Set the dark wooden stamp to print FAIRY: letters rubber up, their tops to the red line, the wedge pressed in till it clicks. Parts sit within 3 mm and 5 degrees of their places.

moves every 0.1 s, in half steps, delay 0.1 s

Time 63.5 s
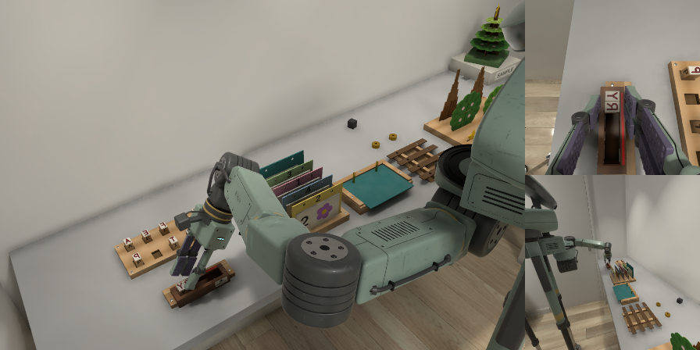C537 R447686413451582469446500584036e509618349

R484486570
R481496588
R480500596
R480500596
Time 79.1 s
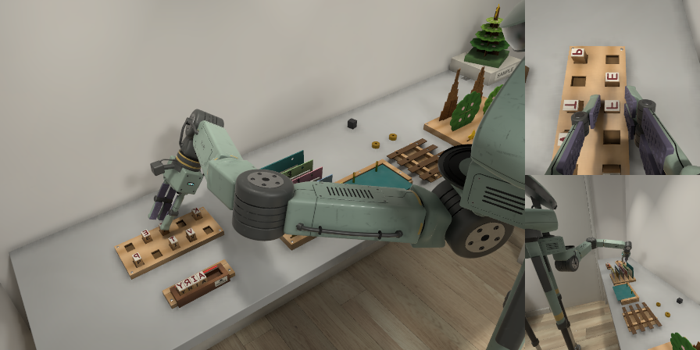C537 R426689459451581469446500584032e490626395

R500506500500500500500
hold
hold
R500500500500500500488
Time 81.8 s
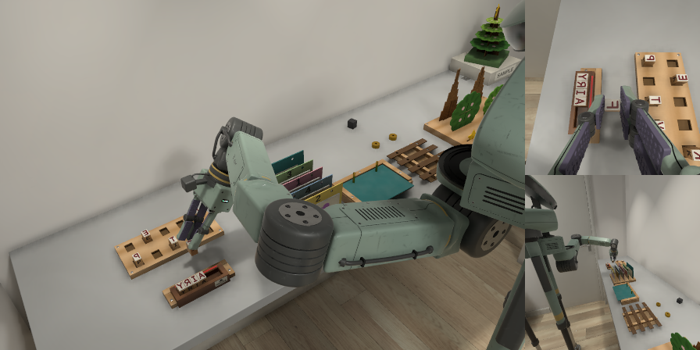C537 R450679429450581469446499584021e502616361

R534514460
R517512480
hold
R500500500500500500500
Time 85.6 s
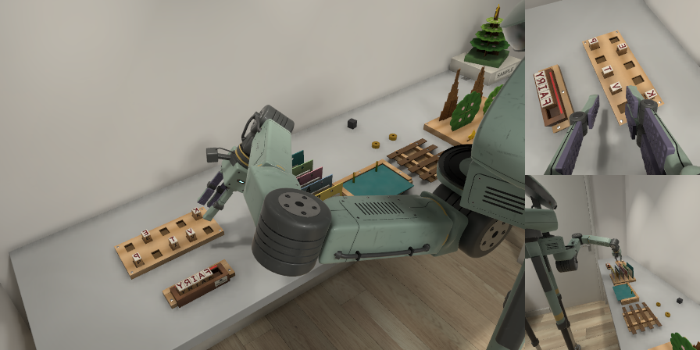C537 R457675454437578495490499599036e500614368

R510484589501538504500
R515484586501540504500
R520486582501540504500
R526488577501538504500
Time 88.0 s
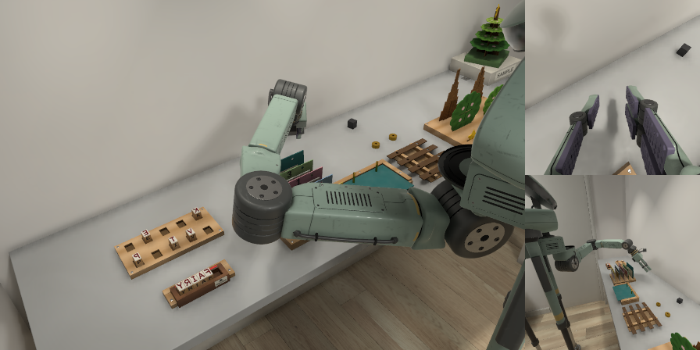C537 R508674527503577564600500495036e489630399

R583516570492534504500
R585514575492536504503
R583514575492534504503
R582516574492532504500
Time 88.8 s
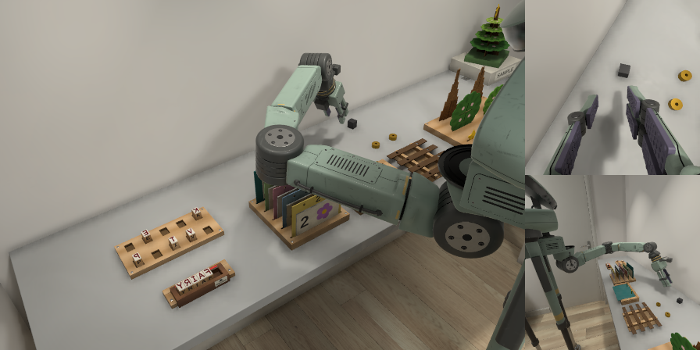C537 R543681558529584546584500446039e499635444

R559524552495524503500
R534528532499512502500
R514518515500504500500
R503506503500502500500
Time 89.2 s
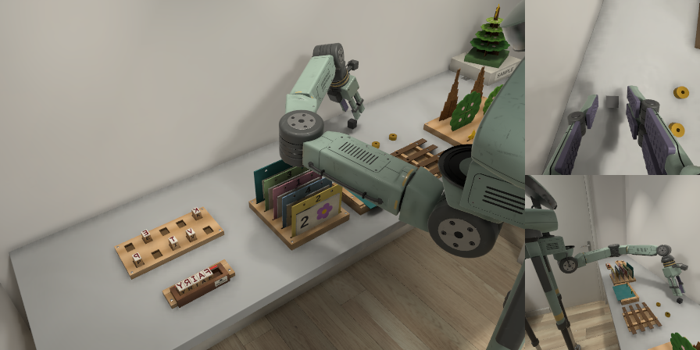C537 R556685569535587536573499432039e510638460

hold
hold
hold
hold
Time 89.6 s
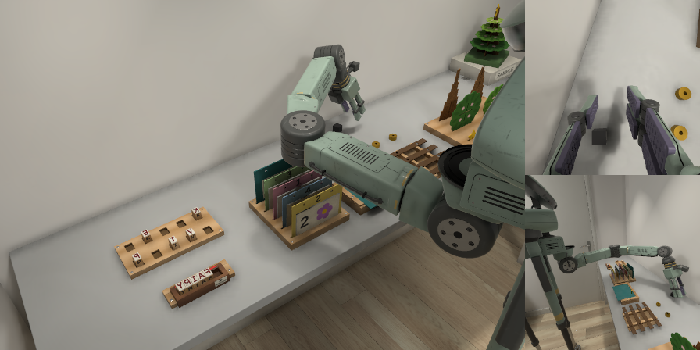C537 R556686570535587536572499431039e511639461

R474500488500496500500
R446500477500494500500
R439500473
R453500477500496500500
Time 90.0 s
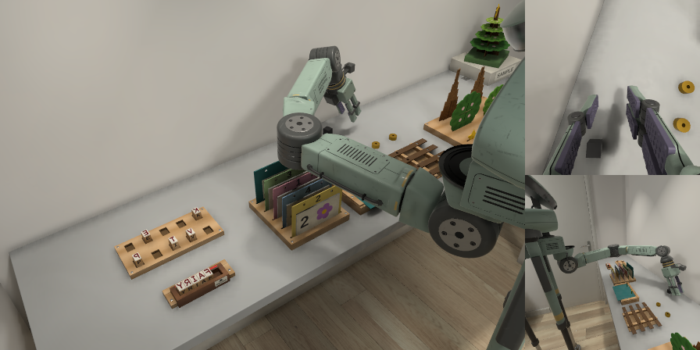C537 R551686567534587537574499433039e508639457

R471500487
hold
hold
hold
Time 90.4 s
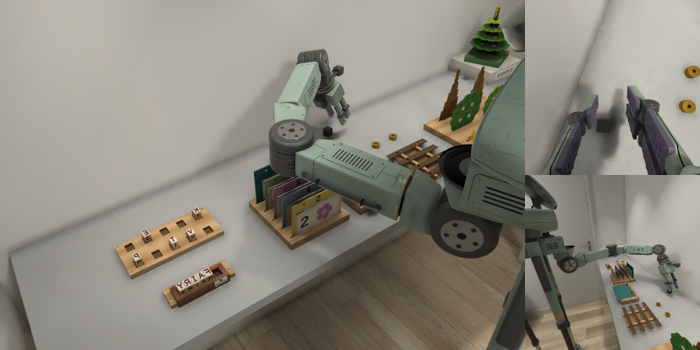C537 R544686564533586538575500434039e505639453

hold
R484502491500504500500
R466502483500506500500
R460502481500506500500
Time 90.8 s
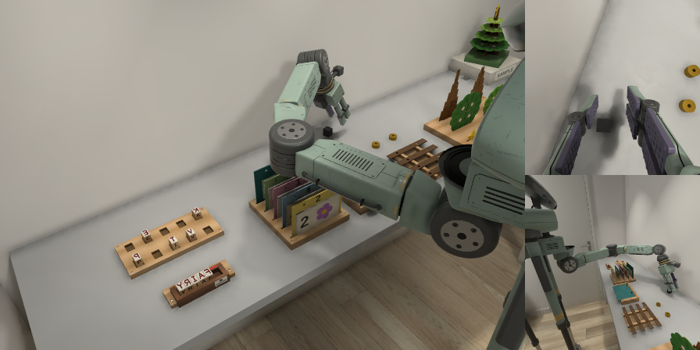C537 R543686564534587537575500433039e504639452

R469502486
R483502493500502500500
hold
hold
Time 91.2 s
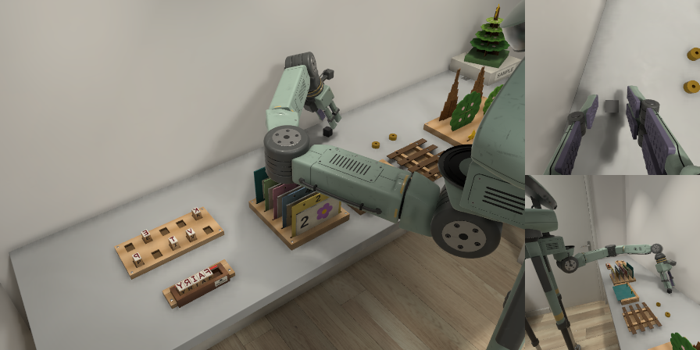C537 R536687561535587536573500431039e502640449

R500500500
R500502500500500500497
R498514499
R498526499500500500495
R500526500
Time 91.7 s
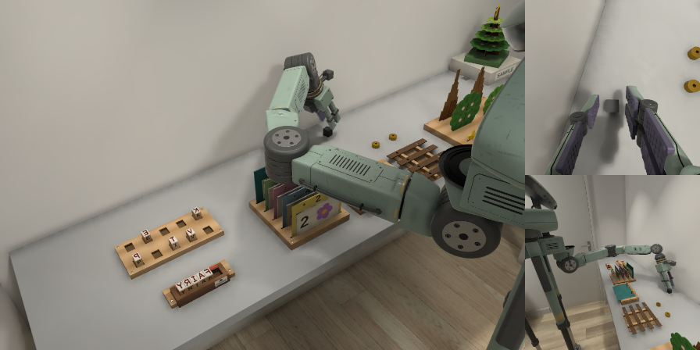C537 R536688560535587536573500431036e502641449

R500518500501500503495
R500510500
R500504500500500500500
hold
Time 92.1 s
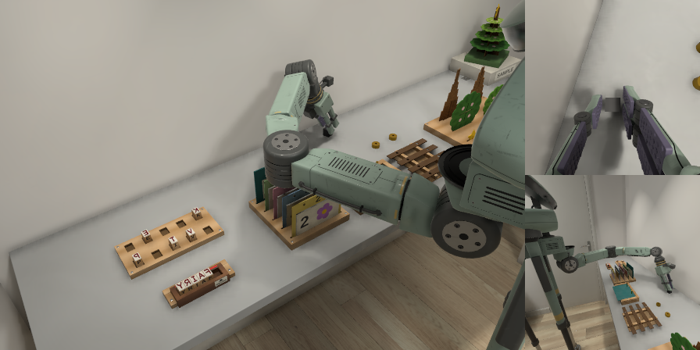C537 R536692560534587537573501431029e502643449

hold
hold
R500500500500500500481
hold
hold
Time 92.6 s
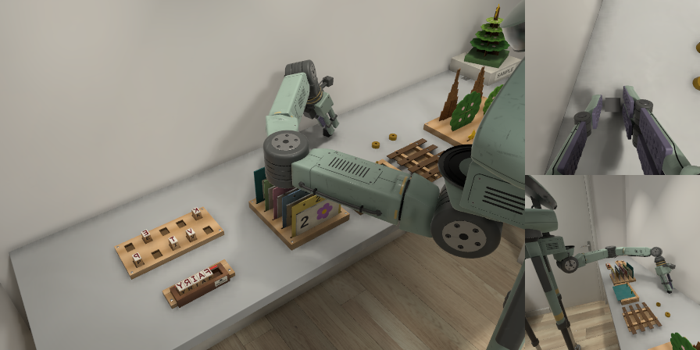C537 R536692560534587536573500431027e502643449

hold
hold
hold
hold
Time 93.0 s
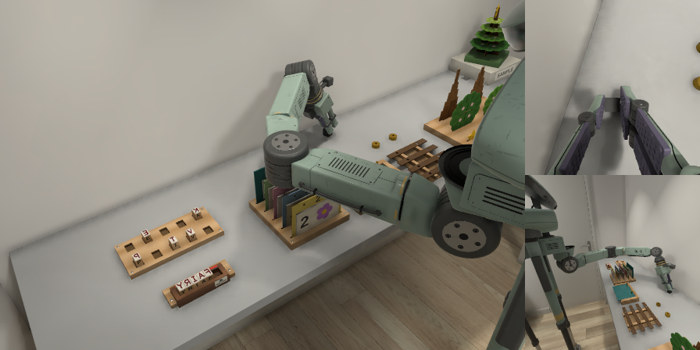C537 R536692560534587536573500431021e502643449

hold
R500484500
R500464500
R497444495
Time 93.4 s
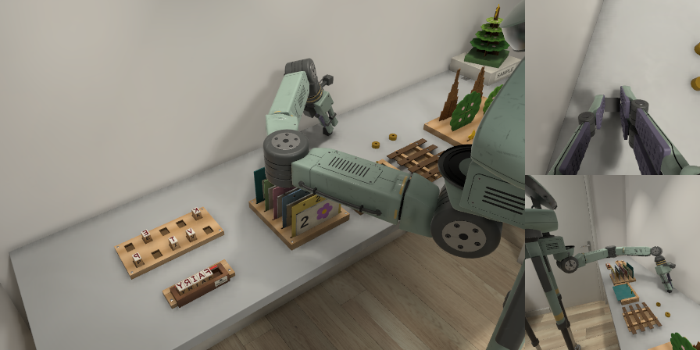C537 R536690560534587536573500431021e502643449

R491438489500496500500
R475452471503484497500
R462470454508472496500
R451484443509466497500
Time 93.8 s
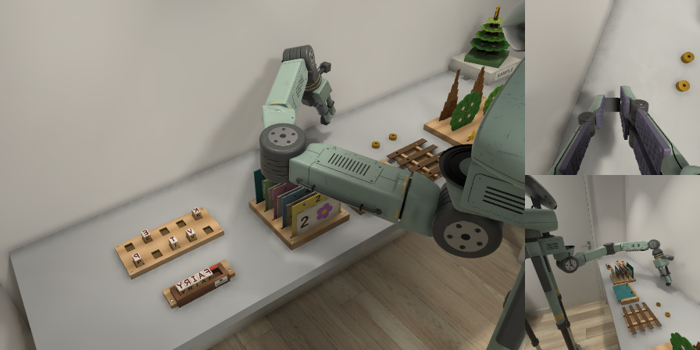C537 R533679556532586541578501438021e500637445

R448488440508466496500
R448492438508466494500
R446492437508466494500
R443492436508464496500
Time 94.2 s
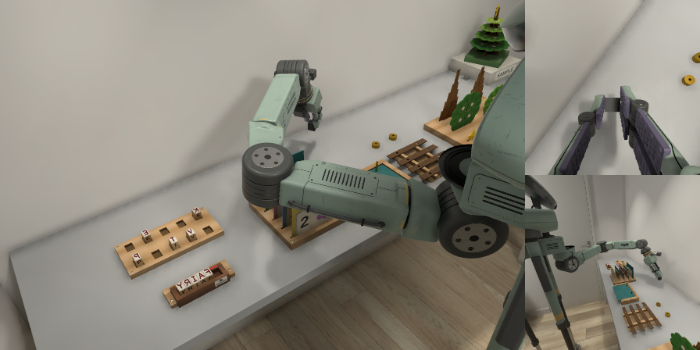C537 R522676543522581554592502460021e492634424

R442490438508464496500
R441490440508464496500
R440490439508464496500
R442490444505464497500
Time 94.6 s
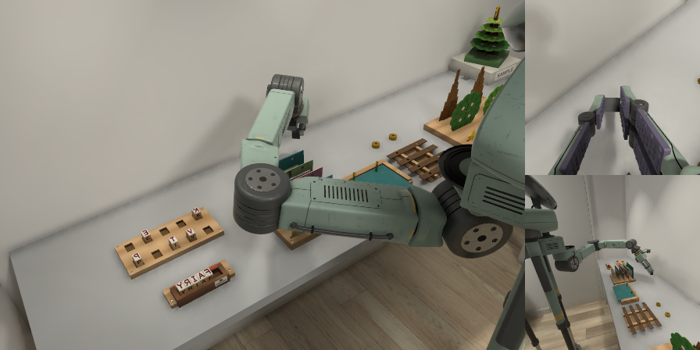C537 R509674530508577563599501486021e489631404

R446492452504464499500
R451492457503464499500
R455492463500464500500
R455492463500464500500
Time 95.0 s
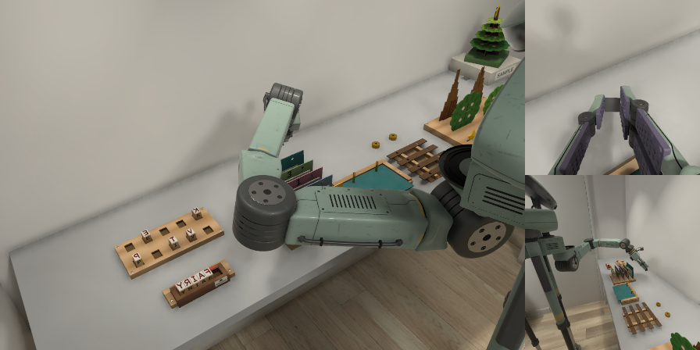C537 R498672519492575565599499513021e490627390

R453494462500462500500
R451494462500462500500
R453492464499464502500
R453492464499464502500
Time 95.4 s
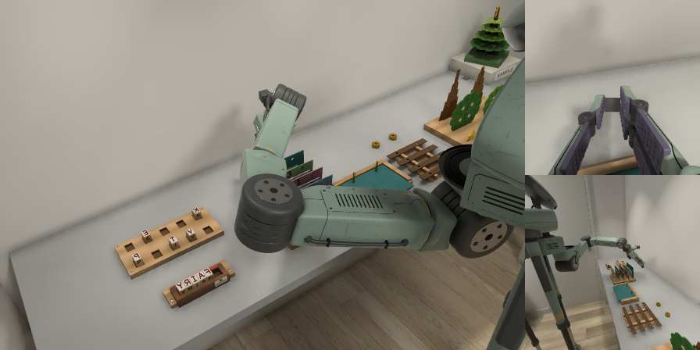C537 R487671511475575561592499539021e492622385

R451492463500462500500
R453494462500462500500
R454494460501462503500
R456494459501464503500
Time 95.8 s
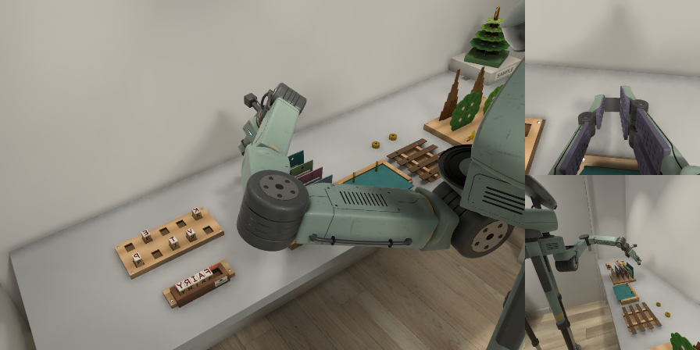C537 R477669503458575552578500563021e494618382

R459496458500462500500
R464498455500462500500
R464500453499462502500
R468500450499464502500e500504494
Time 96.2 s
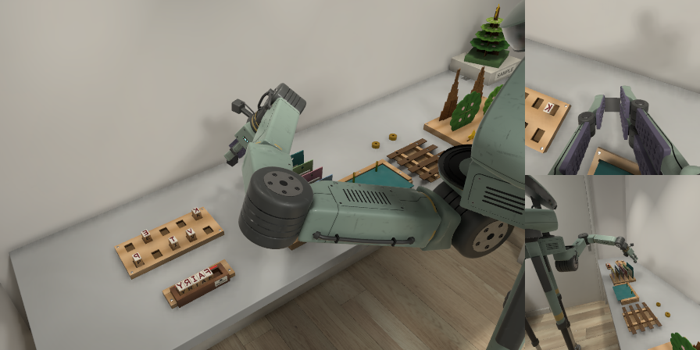C537 R469669494445574539557499582021e495615380

R473500447500464500500e495520494
R474504442501462496500e497518489
R476506438499464496500
R479506433500464494500
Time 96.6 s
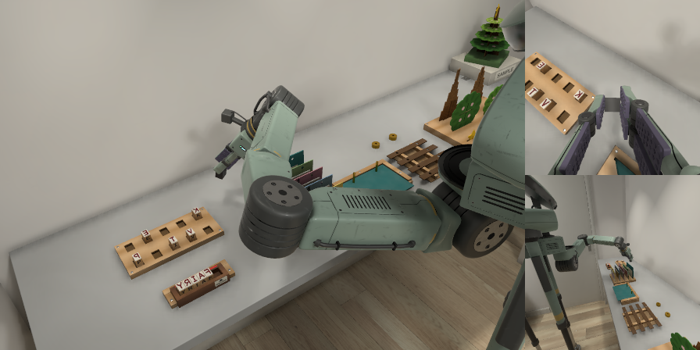C537 R462669482438575523533498594021e495618378

R484508426500464492500
R489510423499464491500
R493512422499464491500
R499514418500464492500
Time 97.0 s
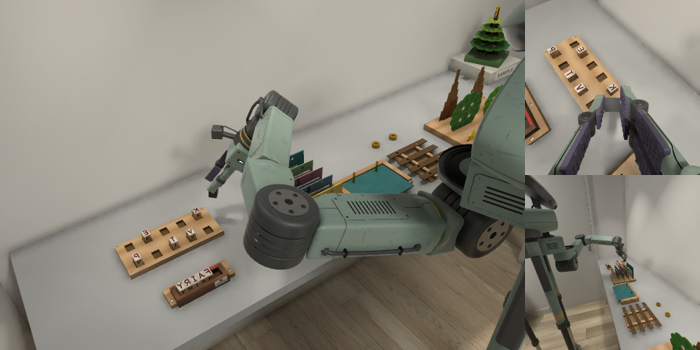C537 R459671466438578506507497600021e497617372

R502516415500464492500
R504516415499464491500
R504518413499462491500
R505518411500462492500
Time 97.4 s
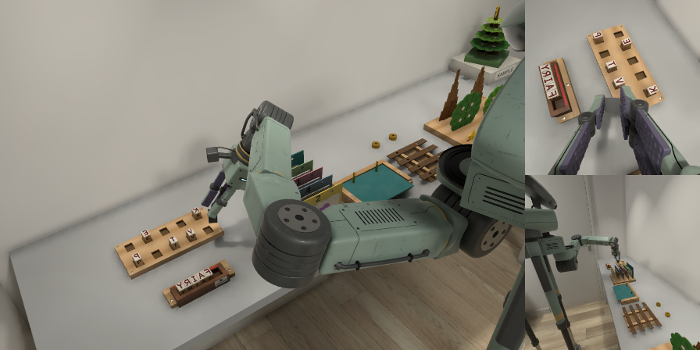C537 R460674447444582491480497598021e500618364

R506516414500464492500
R506516416501464490500e527490462
R505518424500466492500e524486470
R503518442500476494500e518496476
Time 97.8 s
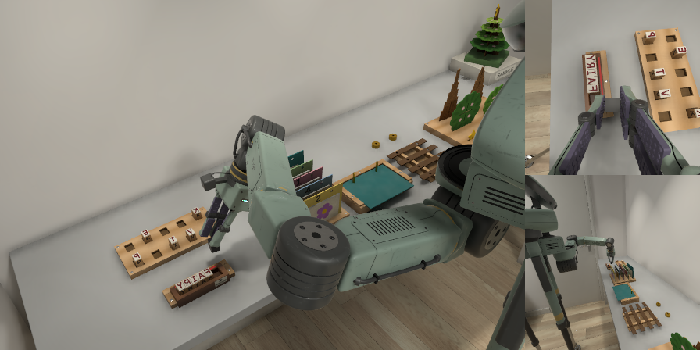C537 R461678429453585478454498589021e505618355

R504520461499486496500
R502514482
R499504496500498500500
R500500500
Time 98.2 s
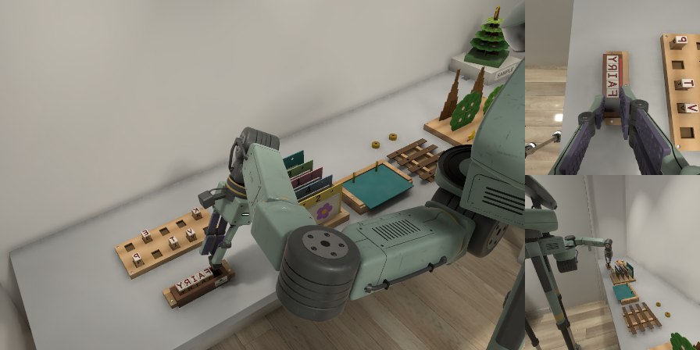C537 R461681422458587473446499584021e508618351

hold
R500502500
R499510502498500499500
R499520502
R498522499
R498520499
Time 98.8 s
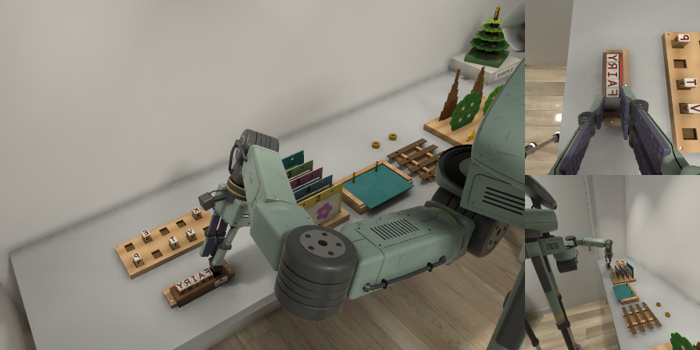C537 R461683422458586472446500584021e507619352

R498518499
R500516500
R500510500
hold
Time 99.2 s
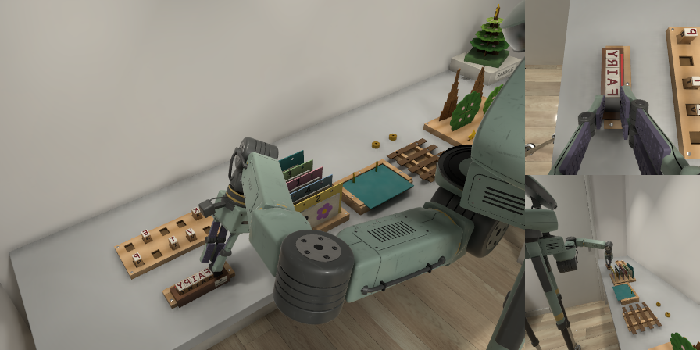C537 R461687422458586473446500584021e506620352

hold
hold
R500506500
R500514500
R498520499
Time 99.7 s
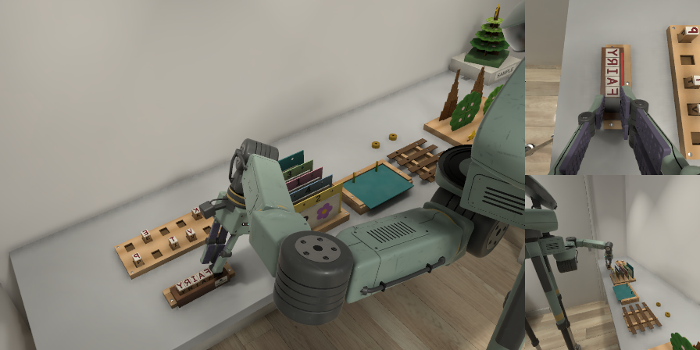C537 R461688422458586473446500584021e506621352

R498520499
R497524497
R495530496
hold
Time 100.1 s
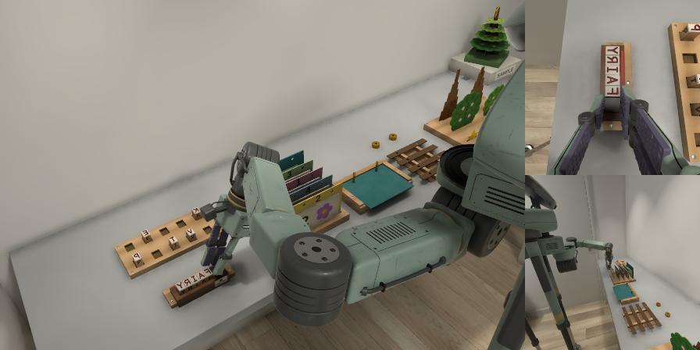C537 R461690422457586473446500584021e506622352

hold
R498518499
R500504500
R500498500
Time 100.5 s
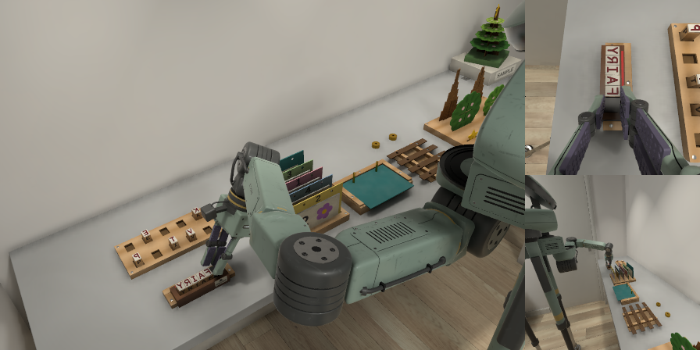C537 R461690422457586472446500584021e506622352

R500494500
hold
R500496500
hold
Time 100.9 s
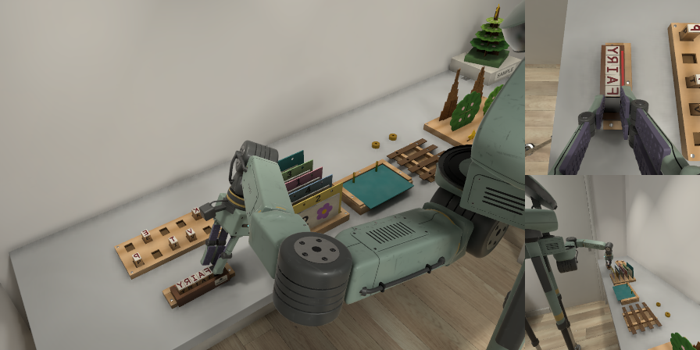C537 R461689422458587473446500584021e506621352

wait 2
R500502500
R500506500
hold
R500502500
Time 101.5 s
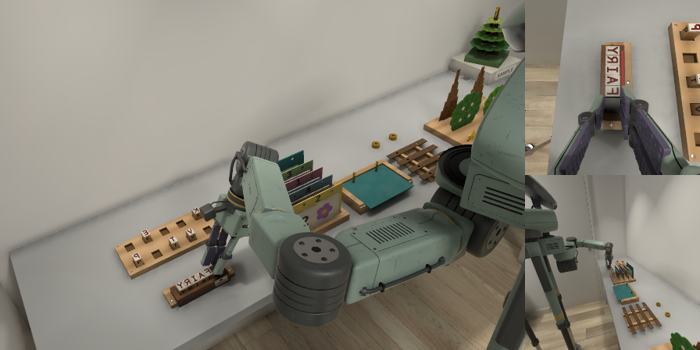C537 R461690422458586473446500584021e506622352

hold
hold
R500500500500500500510
R500500500500500500508
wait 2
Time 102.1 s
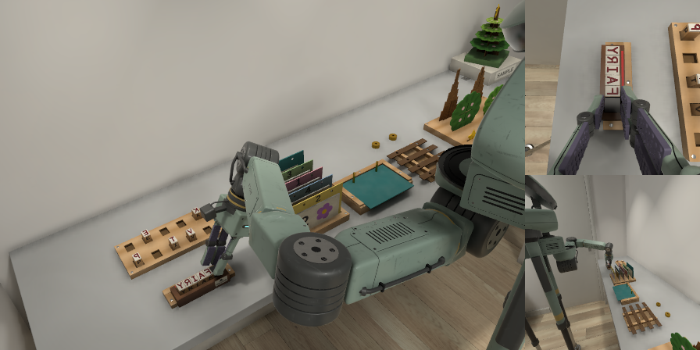C537 R461690422458586473446500584026e506622352

hold
hold
R500486500500500500511
R502470501500500500521
R509458505
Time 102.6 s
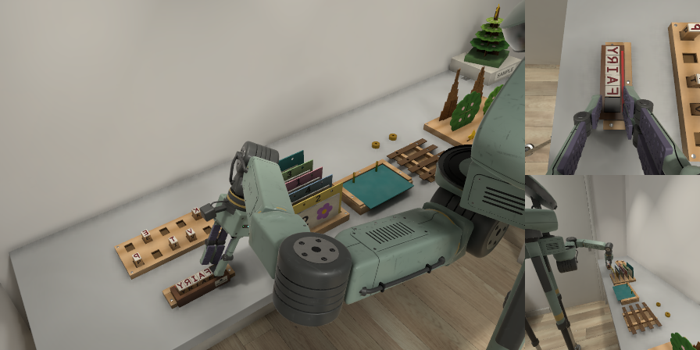C537 R461689422458586473446500584030e506621352

R517452512500500500527
R526444519
R528438519500500500517
R522450515
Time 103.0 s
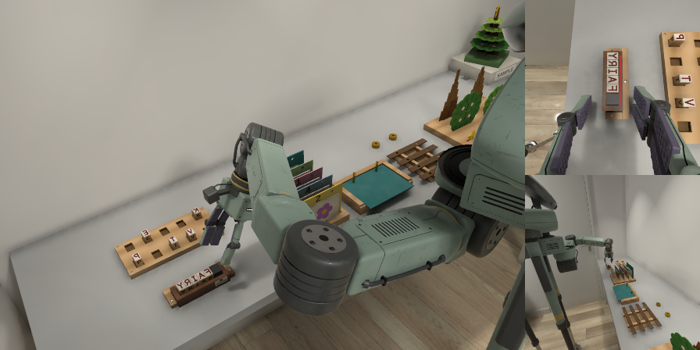C537 R464678424458586473446500584062e508616353

R517464512
R508480507
hold
hold
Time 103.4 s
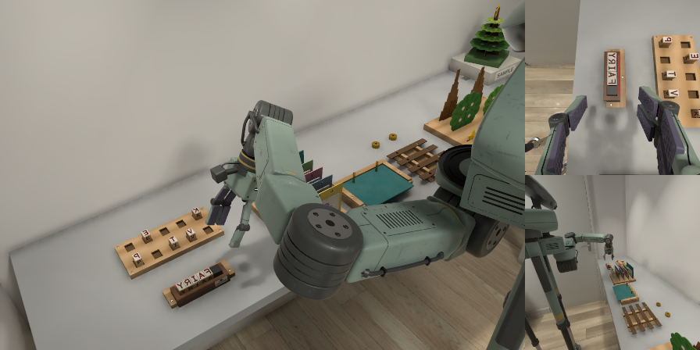C537 R468670427458586473446500584070e508611354

hold
hold
hold
hold
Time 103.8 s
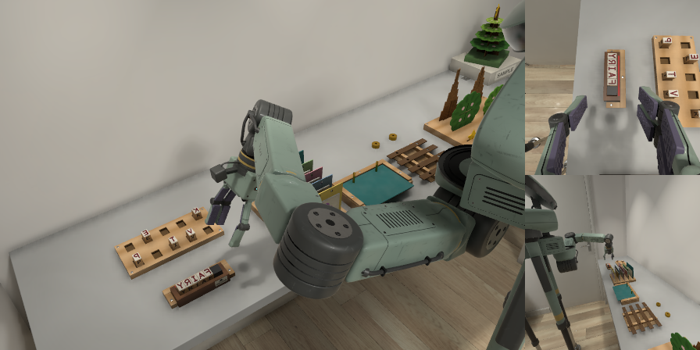C537 R468670427458586473446500584070e508611354

hold
hold
hold
hold
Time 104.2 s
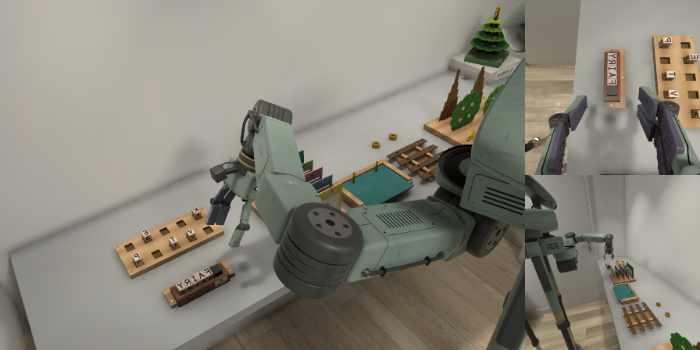C537 R468670427458586473446500584070e508611354

done
